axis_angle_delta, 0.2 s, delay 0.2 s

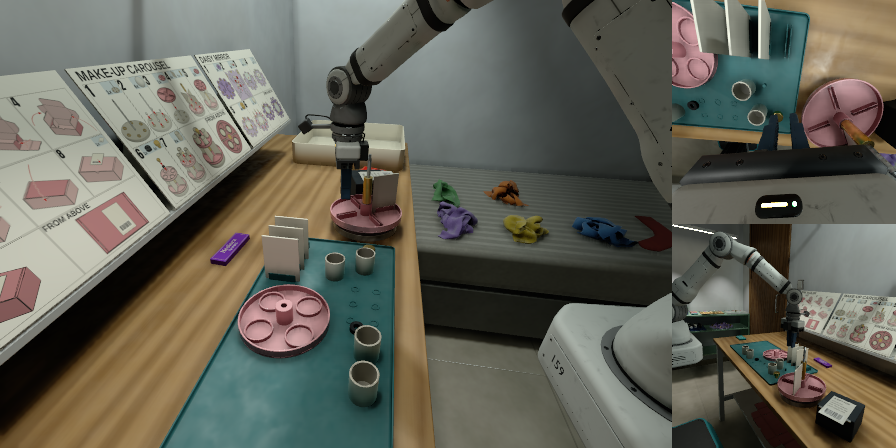R 486 -411 170, -1 0 -100, 10 -100 0, 16. Camera 469 288 483, 5 -87 -50, -100 -7 2

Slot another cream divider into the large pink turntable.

position: 8.5 3.1 -1.4; rotation: 0.01 -0.03 -1.00 9.3
